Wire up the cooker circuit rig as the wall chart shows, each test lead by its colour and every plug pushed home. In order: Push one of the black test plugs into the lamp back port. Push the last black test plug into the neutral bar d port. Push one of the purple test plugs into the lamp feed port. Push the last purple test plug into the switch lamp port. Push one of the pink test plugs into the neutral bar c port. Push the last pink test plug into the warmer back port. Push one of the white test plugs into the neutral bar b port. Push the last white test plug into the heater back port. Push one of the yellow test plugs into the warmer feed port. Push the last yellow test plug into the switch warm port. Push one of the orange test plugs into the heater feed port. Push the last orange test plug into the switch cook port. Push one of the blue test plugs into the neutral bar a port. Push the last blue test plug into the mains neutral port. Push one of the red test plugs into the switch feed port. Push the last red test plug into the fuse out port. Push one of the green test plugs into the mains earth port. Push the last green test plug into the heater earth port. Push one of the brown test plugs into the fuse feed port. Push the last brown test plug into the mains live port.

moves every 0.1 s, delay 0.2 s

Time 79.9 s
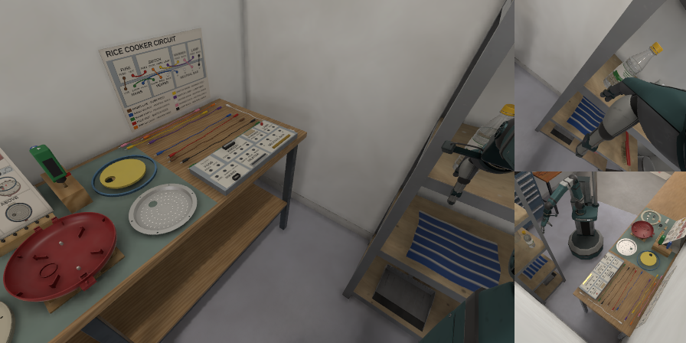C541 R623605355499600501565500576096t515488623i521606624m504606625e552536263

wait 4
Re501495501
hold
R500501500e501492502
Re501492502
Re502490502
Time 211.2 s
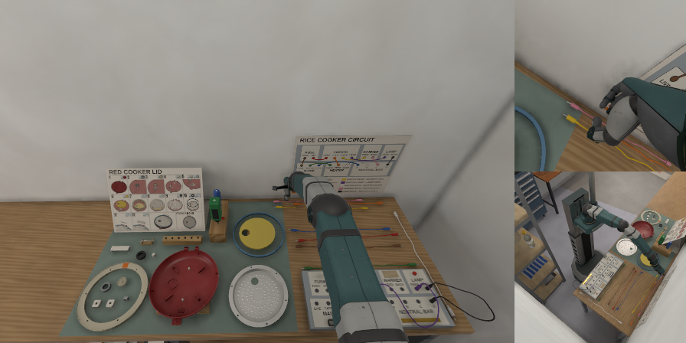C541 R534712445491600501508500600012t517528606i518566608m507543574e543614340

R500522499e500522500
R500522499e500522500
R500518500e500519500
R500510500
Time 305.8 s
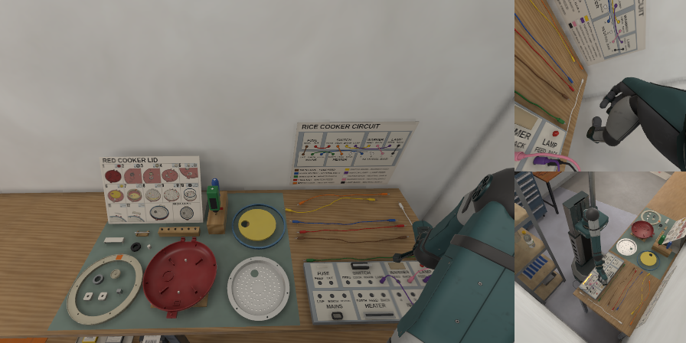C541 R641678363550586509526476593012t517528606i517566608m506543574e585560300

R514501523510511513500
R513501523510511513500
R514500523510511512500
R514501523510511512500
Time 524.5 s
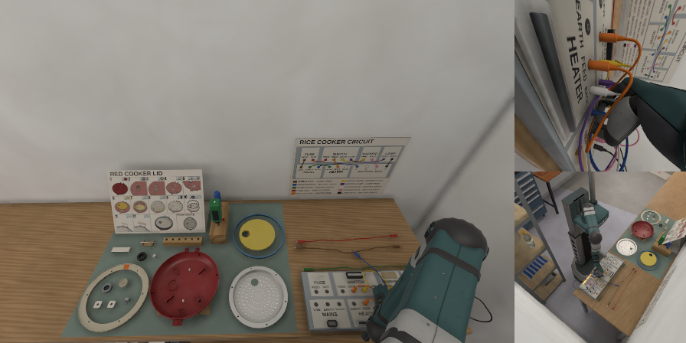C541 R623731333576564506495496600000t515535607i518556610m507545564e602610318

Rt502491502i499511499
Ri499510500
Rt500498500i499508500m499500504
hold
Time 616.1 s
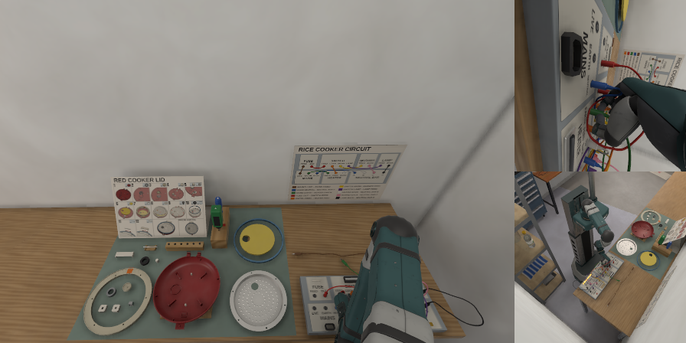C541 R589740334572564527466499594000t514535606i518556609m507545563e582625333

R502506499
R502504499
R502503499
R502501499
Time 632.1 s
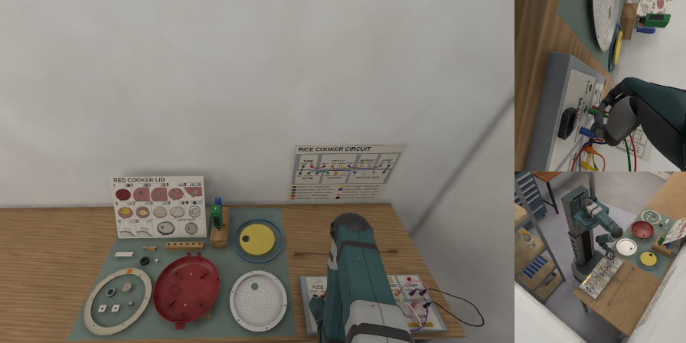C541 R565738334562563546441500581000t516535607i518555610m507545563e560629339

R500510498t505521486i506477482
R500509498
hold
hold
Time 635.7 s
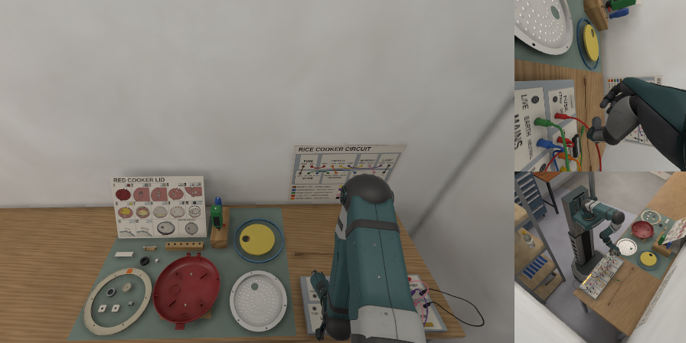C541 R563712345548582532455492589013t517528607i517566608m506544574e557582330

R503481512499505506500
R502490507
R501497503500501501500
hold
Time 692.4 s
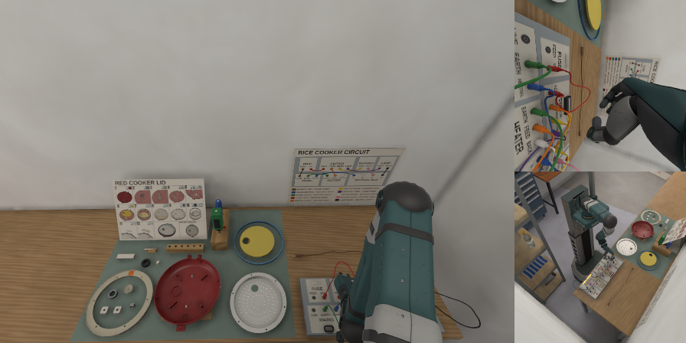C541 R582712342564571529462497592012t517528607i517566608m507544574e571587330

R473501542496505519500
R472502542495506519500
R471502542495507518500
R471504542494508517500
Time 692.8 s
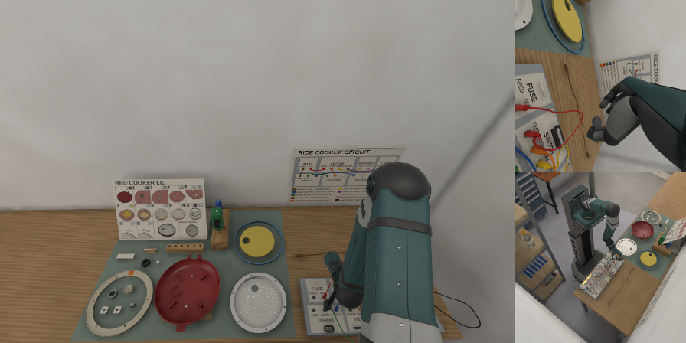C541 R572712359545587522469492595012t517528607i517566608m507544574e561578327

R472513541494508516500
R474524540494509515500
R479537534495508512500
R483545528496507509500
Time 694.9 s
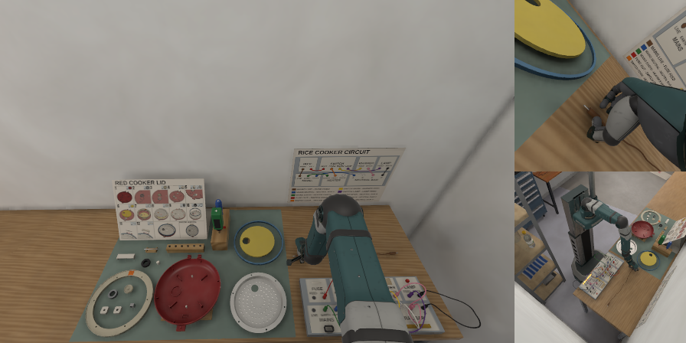C541 R549754391507600500495500600012t517528607i517566608m507544574e549616340

R500500500
Rt500504500i500495500
hold
Rt500504500
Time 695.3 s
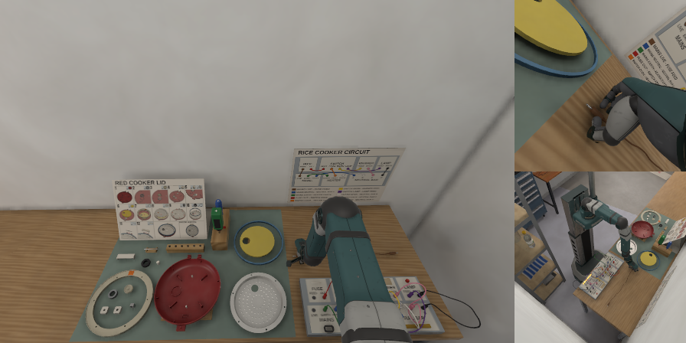C541 R549755391507600500495500600011t517529607i517565608m507544574e549617340

Rt500503500i501495500
Ri501495500
Rt500498500i501495500
Rt500496500i500495500
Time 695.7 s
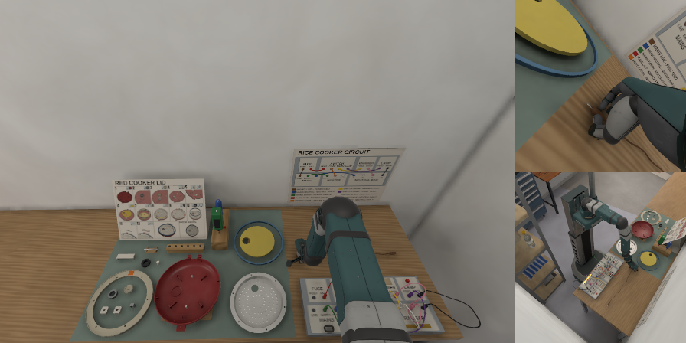C541 R549755391507600500495500600003t517533607i518559608m507544574e549617340

Ri500495500
Ri500495500
Rt500503499i500499499m500500499
Rt500504499m500500497
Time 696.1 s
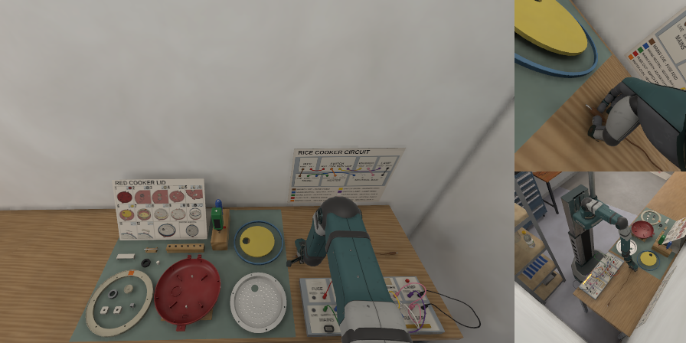C541 R549755391507600500495500600004t517530607i519553608m507544574e549617340

Rt500505499i500499499
Rt500502499m500500497
Rm500500497
R500500500500502501500
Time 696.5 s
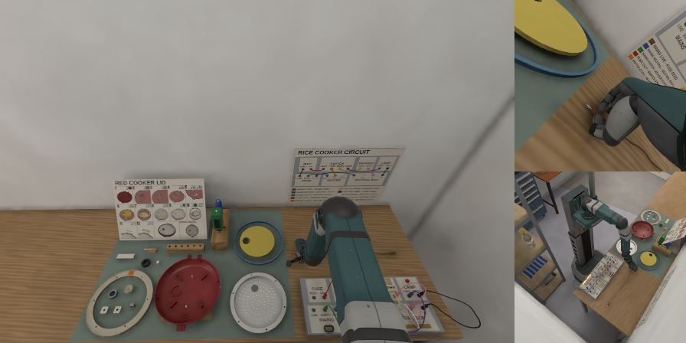C541 R549755391507600500495500600001t517533607i519555609m507544571e549617340

R500500500500505504500m500500498
R500501499501509506500
R501501499501512509500
R501501499501515511500
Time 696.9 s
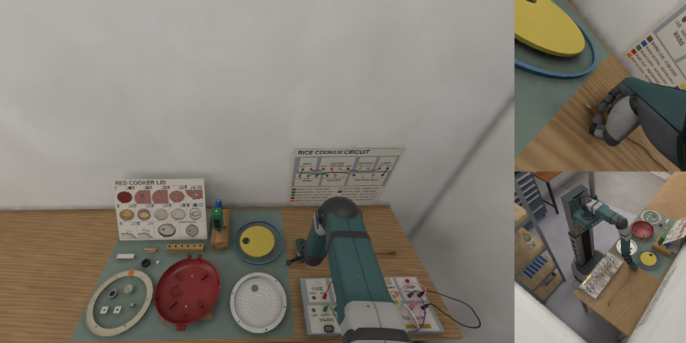C541 R549755391502600500502499600002t517533606i519555609m507544569e550617340

R500501500501515511500
R500501499502515511500
R501501499503515511500
R501501499503515511500
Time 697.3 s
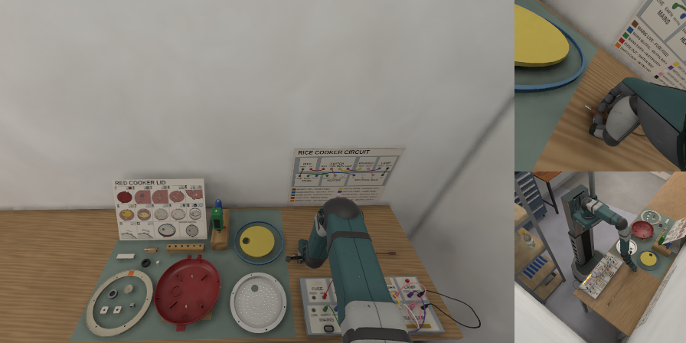C541 R548755391487599504523500597001t517533606i519554609m507544569e551618340

R501501500504515511500
R500501500505515511500
R500501499506514511500
R500501499507514511500
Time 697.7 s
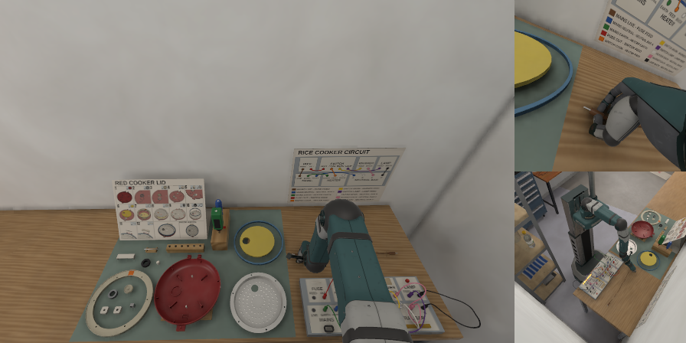C541 R548755391472595514544500590001t517533606i519554608m507544569e551620340

R500502499507513512500
R500502499508513512500
R500502499509512512500
R500502499510511511500
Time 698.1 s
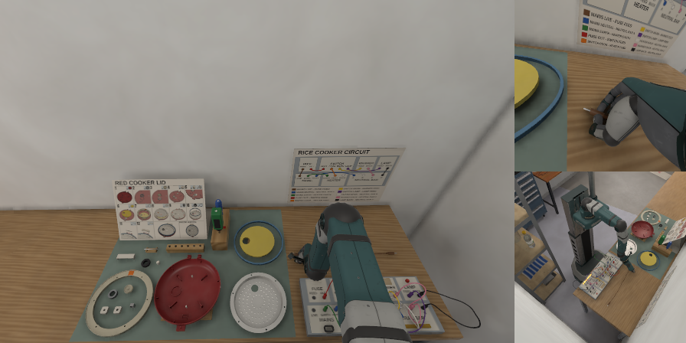C541 R547755391461587529560500580001t517533606i519554608m507544569e552624340

R500502500510510511500
R500502500509508509500
R500502500507506507500
R500501500505503504500
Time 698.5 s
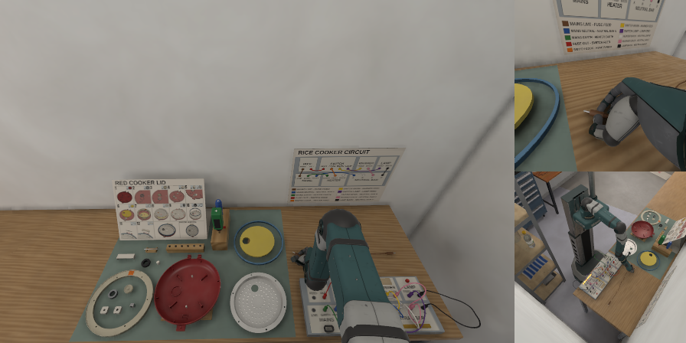C541 R547755392454576547571500570002t517533606i519554608m507544569e552630340

hold
R500501500t500501500i501497498
R500501500500500500500
hold
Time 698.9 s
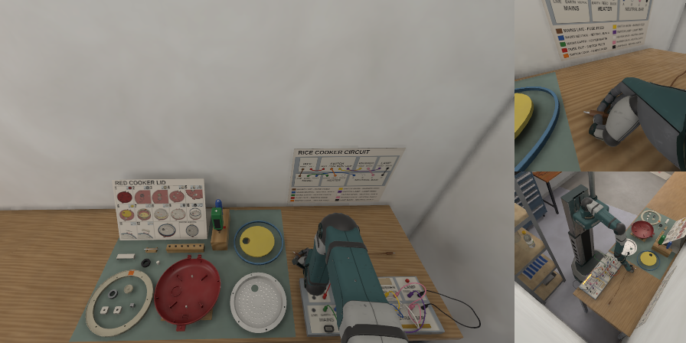C541 R547755392453572551573500568002t517533606i519554608m507544569e552632339

hold
Rt500505498i501492495
Rt501513493i503486490m500500499
Rt502520489i504480485m500500498
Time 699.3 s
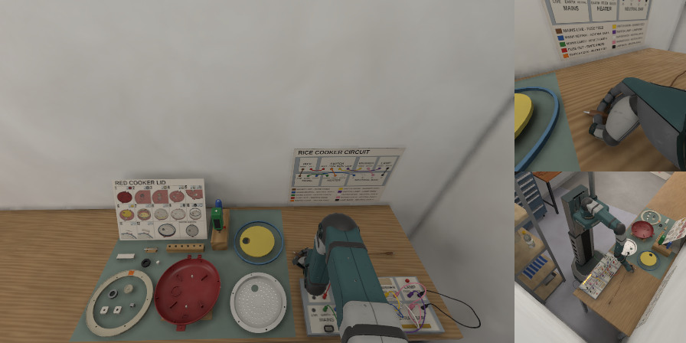C541 R547755392453572551573500568001t518533607i519554608m507544569e552632339

Rt502520488i505480484m500500497
Ri505479484m500500497
Rm500500497
Rt502520488m500501498
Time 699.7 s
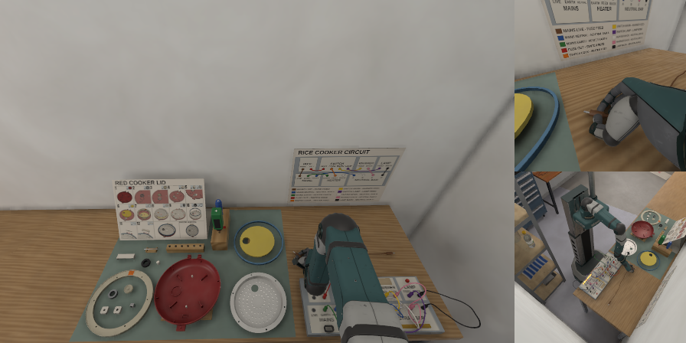C541 R547755392453572551573500568001t518534607i519554608m507544566e552632339

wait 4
R500500501
R499492501501499498500
R498483501502497496500
R495477502505494493500
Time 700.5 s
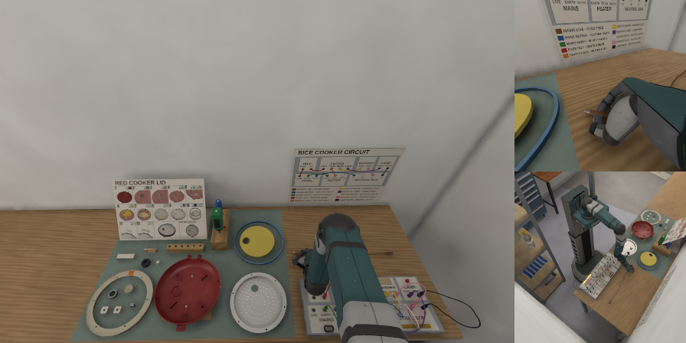C541 R547755392453572551573500568001t518533607i519554609m507545564e552631340

R493476503508492489500
R491477504510491487500
R490477504510491486500
R490476503510491486500
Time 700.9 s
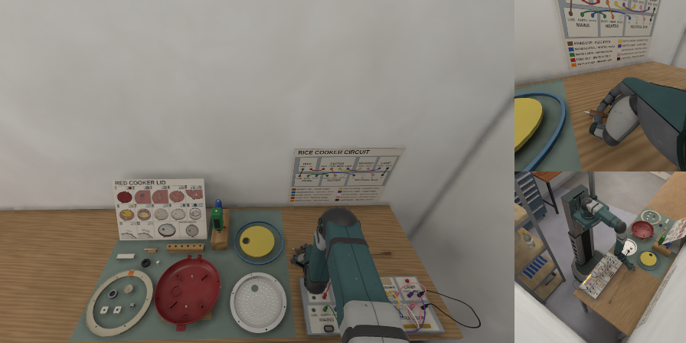C541 R545746393457573553566485574001t518533607i519554609m507545564e550625340

R490476504511492486500
R490477503511492486500
R490476503511493486500
R490476503511493485500
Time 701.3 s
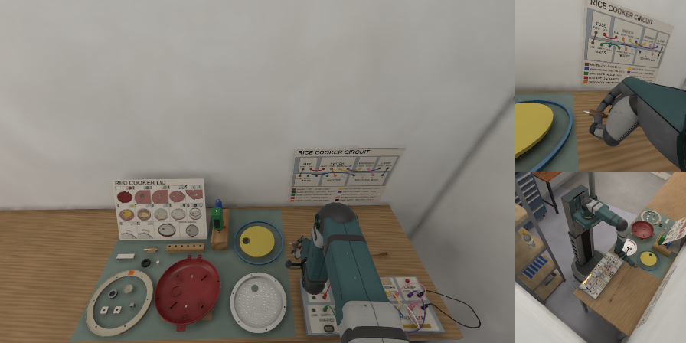C541 R542736395465573559551462577001t518533607i519554609m507545564e548622340

R489477503511494485500
R489477503511494486500
R490476504511495486500
R490475504512495485500
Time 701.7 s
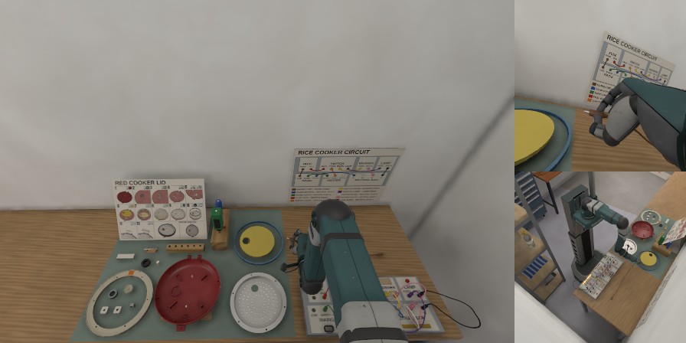C541 R538726396475570567533441574001t518533607i519554609m507545564e545618340

R489474503512496484500
R488473503511496484500
R487471504511496485500
R485469504511497485500
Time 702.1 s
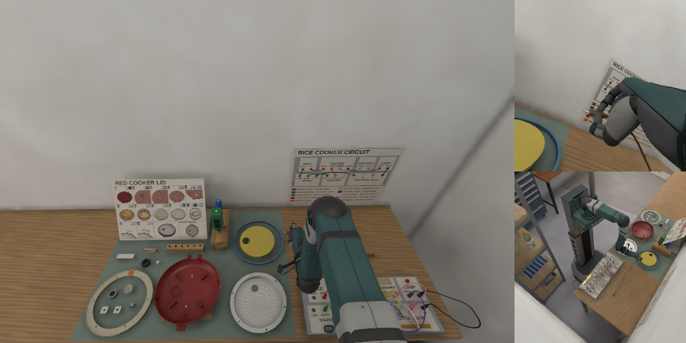C541 R534715398485563577513424564001t518533607i519554609m507545564e542614340

R485467505511497484500
R484466505511498484500
R484465505511498484500
R484463505511499484500
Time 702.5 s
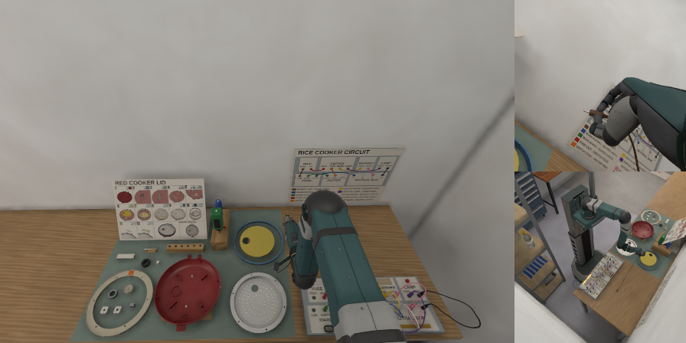C541 R529701400495552585491415552001t518533607i519554609m507545564e537608339

R483463505511499484500
R483464505511500484500
R483464506511500485500
R487463505511502485500
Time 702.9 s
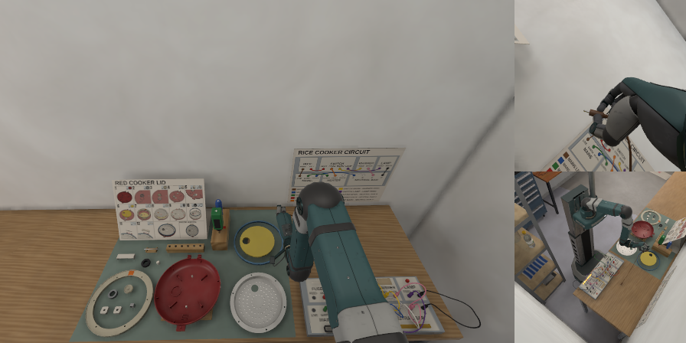C541 R523685402505539592470413538001t518533607i519554609m507545564e533599337

R493464504511503485500
R508467502509506484500
R524470500506509485500
R534473499504511485500
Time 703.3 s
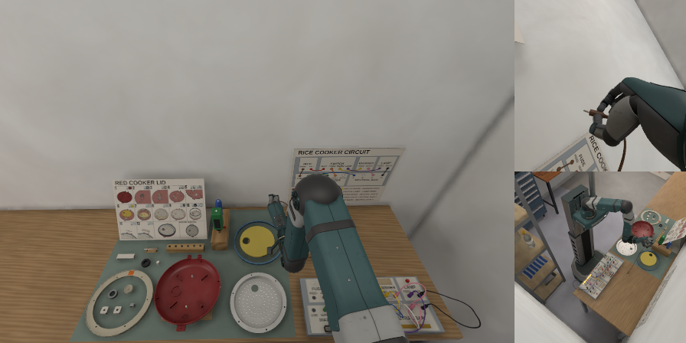C541 R519669405515522596452416526001t518533607i519554609m507545564e532590334

R537474498504512485500
R540480496502512487500
R544489494500512489500
R549501490498512492500
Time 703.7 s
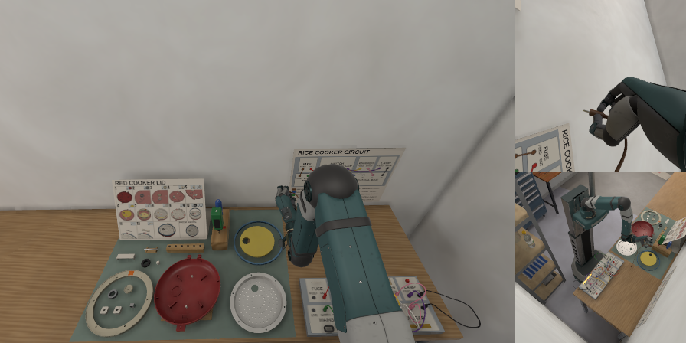C541 R533658404534511594439427530001t518533607i519554609m507545564e539581331

R552510487497511496500
R552515485495511498500
R552517484495511498500
R551519482494511498500
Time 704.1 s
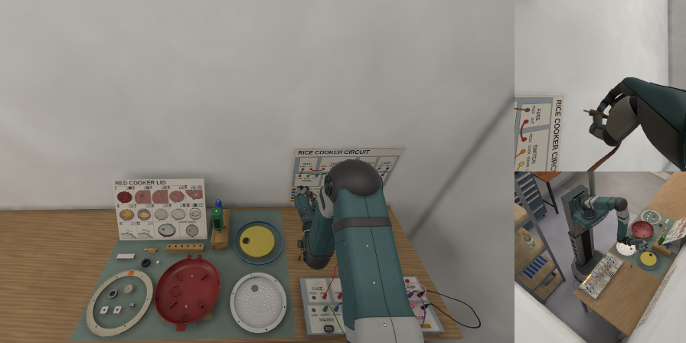C541 R553659399549510586438434543001t518533607i519554609m507545564e549581331

R548523480492511499500
R540528476490510499500
R531533471488508500500
R516537467486505501500
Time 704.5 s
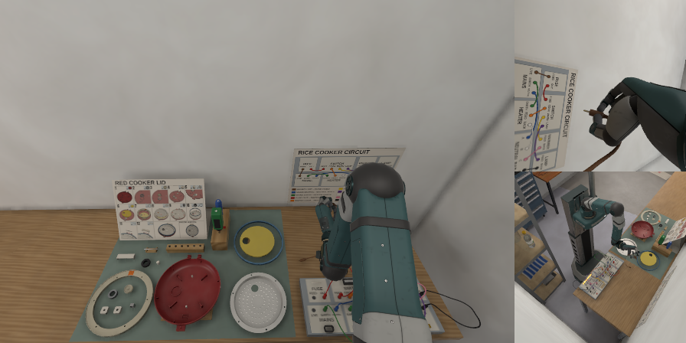C541 R573668391562517576445441558001t518533607i519554609m507545564e560584331

R504540466484503501500
R496541465484501501500
R491541465484500501500
R486540465483498500500
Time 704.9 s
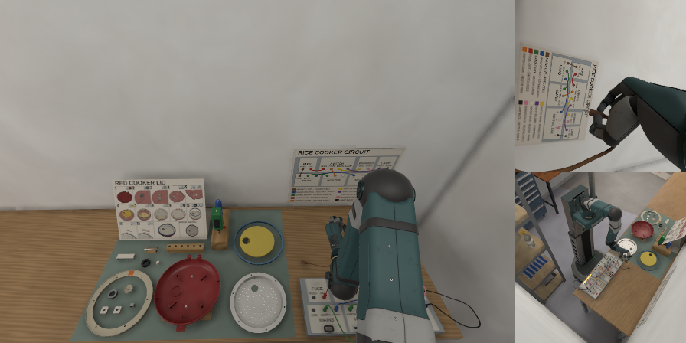C541 R579684377567532567449454573001t518533607i519554609m507545564e563590333

R482538465483496498500
R477534466484494496500
R473531467485492494500
R471528468486490493500
